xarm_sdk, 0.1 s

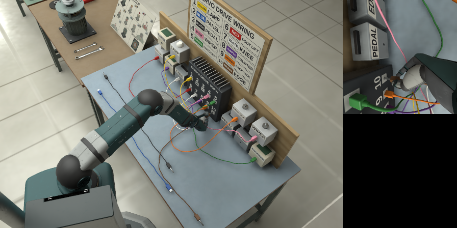R 439 -600 862, 76 -57 -31, -46 -14 -88, 4, tips 16 33 125, 16 59 126, 7 45 63. Base. Camera -437 -212 2158, 58 -13 -80, -22 -98 0
arm.set_servo_cartesian([439.1, -600.2, 862.2, -109.2, -21.6, -119.6])
arm.set_gripper_position(35)
arm.move_thumb(16.1, 33.2, 124.7)
arm.move_index(15.7, 59.3, 126.1)
arm.move_middle(6.7, 44.8, 63.3)
base.move(0.0, 0.0, 0.0)

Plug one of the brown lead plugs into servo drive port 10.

arm.set_servo_cartesian([438.9, -600.0, 862.1, -109.1, -21.5, -119.5])
arm.set_gripper_position(0)
arm.move_thumb(16.1, 42.3, 122.6)
arm.move_index(17.0, 49.8, 123.1)
arm.move_middle(6.7, 44.8, 63.4)
